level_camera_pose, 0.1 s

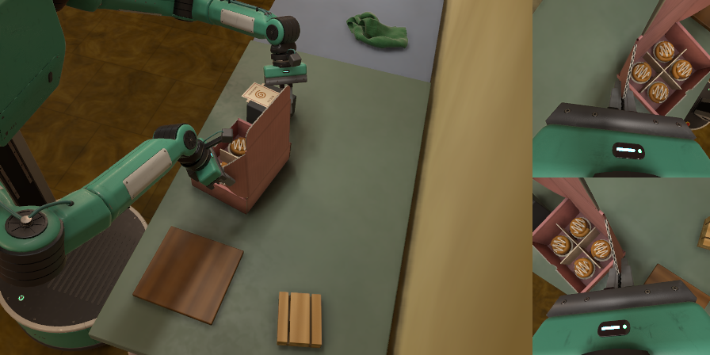R -49 950 720, 52 84 17, 38 -5 -92, 2. L 100 950 968, 11 84 -52, -99 5 -12, 2. Base. Camera 1113, 4 79 61, 100 -4 0
R488738430552584517538495408002 L525737492511584448401505488002 B500500500

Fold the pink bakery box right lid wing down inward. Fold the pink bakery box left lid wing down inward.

R487738433556583507522493403004 L522738492521583448404507471005
